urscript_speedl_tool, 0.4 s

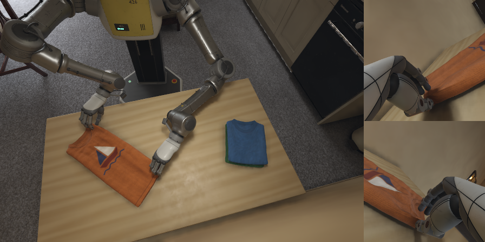R -419 833 399, -27 86 -44, -45 -52 -73, 19, tips 16 33 134, 25 68 135, 7 68 135, -11 68 131. L -105 835 194, -27 86 -44, 46 51 73, 17, tips 16 -34 134, 25 -67 136, 6 -67 135, -11 -68 131. Base. Camera 871, 0 89 45, 100 0 0

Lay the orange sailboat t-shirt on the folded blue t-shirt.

speedl(in_tool([0.000, 0.001, -0.024, 0.10, 0.01, 0.01]), a=5) # right
rq_move(192) # right
set_thumb([-0.001, -0.008, 0.000]) # right
set_index([0.000, 0.008, 0.000]) # right
set_middle([0.000, 0.007, 0.000]) # right
set_ring([0.000, 0.005, 0.000]) # right
speedl(in_tool([0.001, 0.000, -0.024, -0.10, -0.01, 0.00]), a=5) # left
rq_move(196) # left
set_thumb([-0.001, 0.008, 0.000]) # left
set_index([0.000, -0.009, 0.000]) # left
set_middle([0.000, -0.009, 0.000]) # left
set_ring([0.000, -0.009, 0.000]) # left
set_base([0.000, 0.000, 0.000])
